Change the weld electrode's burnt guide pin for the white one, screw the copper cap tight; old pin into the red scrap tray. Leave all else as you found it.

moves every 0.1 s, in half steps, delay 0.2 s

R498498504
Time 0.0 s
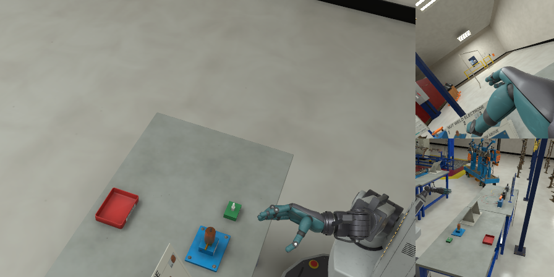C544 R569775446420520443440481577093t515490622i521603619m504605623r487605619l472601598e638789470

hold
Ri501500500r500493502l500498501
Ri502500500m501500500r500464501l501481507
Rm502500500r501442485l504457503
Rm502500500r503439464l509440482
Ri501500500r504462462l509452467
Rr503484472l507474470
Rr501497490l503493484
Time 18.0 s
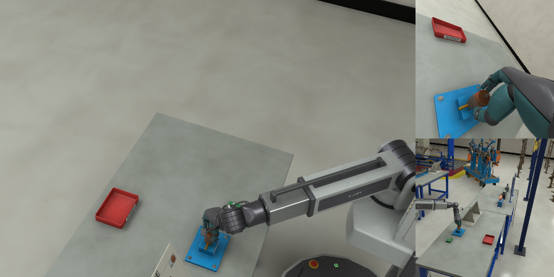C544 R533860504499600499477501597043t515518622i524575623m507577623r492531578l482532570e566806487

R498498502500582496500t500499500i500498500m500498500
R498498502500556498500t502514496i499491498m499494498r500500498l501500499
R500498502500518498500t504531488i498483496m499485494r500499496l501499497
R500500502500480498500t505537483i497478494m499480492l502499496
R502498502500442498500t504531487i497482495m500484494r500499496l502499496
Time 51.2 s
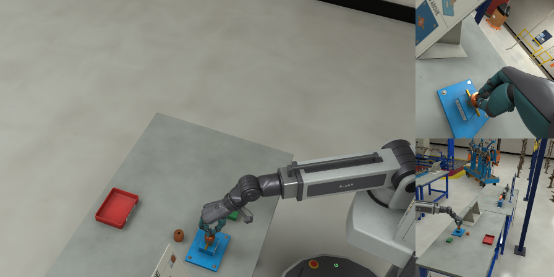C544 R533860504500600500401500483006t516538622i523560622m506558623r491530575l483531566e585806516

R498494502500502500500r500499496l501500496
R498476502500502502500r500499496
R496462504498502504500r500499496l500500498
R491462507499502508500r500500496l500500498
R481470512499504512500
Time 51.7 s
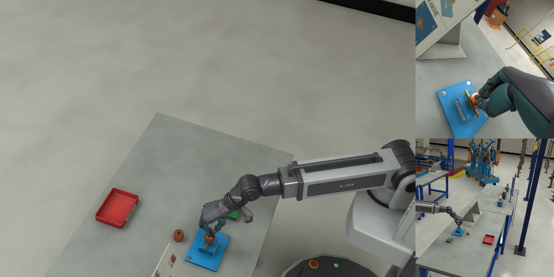C544 R533858504499600500401499484006t516538622i523559622m506558623r491528569l484530559e585804516

R464480521498508518500t499508497m500494497r500500497l500501499
R445490531496512526500
R427496539497514532500t499509497i499495499r500500497
R414500544497516532500t500511496m500493497
R406502546498516528500t500512496i499494499
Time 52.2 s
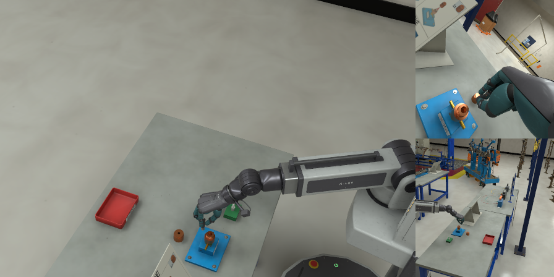C544 R525851508485599499402485490006t515537622i523559622m506558623r492528566l483531557e584802518

R400502549500516522500r500501498
R398502549499516514500t500513495
R396502549501516506500
R396500551500516502500
R398500549500516502500
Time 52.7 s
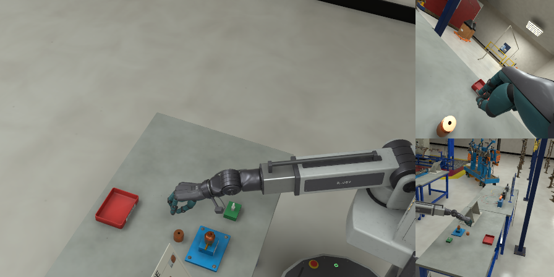C544 R499851519464593501407464504005t515537622i523558622m506558623r492529564l483531556e568810523

R398500549500516502500
R396500549500516502500
R396498549500514502500
R400498549502514502500
R412502544502512502500
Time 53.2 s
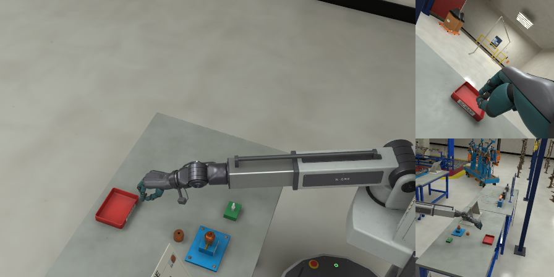C544 R472851532464593506408464517005t515538622i523558622m506558623r492529564l483531556e540811529

R427508537500510502500
R452518524500508502500
R475530514500506502500
R489546507500504502500t500511496i500496499
R496556504500504500500t500508497i500498499m500494497
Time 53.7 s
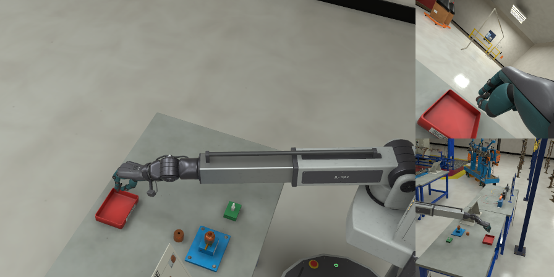C544 R450853542465593510411463526005t515538622i523558622m506558623r492529564l483531556e519813534

R500554502500504500500
R500540500500504500500
R500520500
R500504502
hold
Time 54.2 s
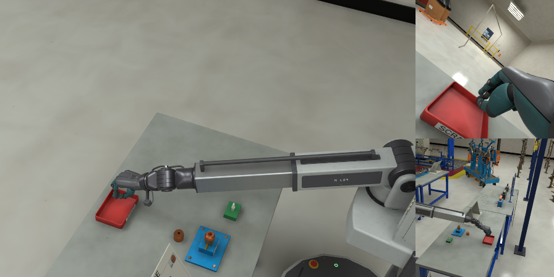C544 R449866543465593512412463529006t515537622i524558622m506558623r492529564l483531556e517824533

hold
R500516502
R500534502
R500540502
R500538502t500507498m500496499
R500530502t500502500i500499500m500499500r500500499
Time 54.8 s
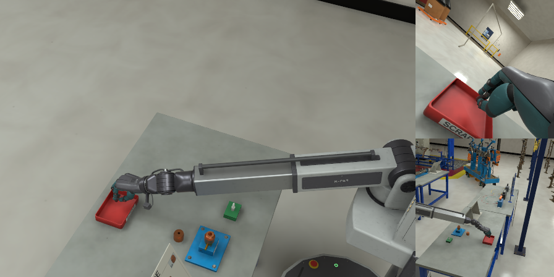C544 R449870543465593512412463529006t515537622i524558622m506558623r492529564l483531556e517828533

R500520502t500499500i500501500m500501500r500500501l501500500
R502510502r499500500l499500500
Rt500499499i500501500m500501499r500500499l499500500
Ri500501500r500500499l500500501
Rt500497500i500504501m500503500l501500500
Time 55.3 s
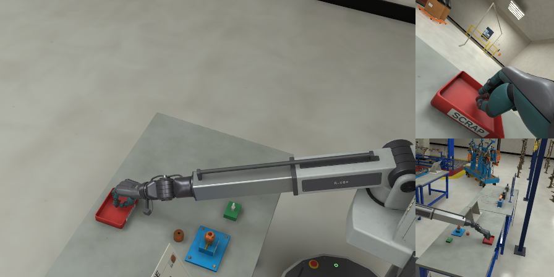C544 R449877543465593512412463529009t515535622i524559622m506559623r492529565l483531556e517834533

Rt500494500i500507501m500507500r500500503l501500504
Rt500493500i500507500m500507500l501499506
R500496502i500504500m500505500r500501509l500500506
R500474502502496500500l500501508
R500448502502492500500l500501505
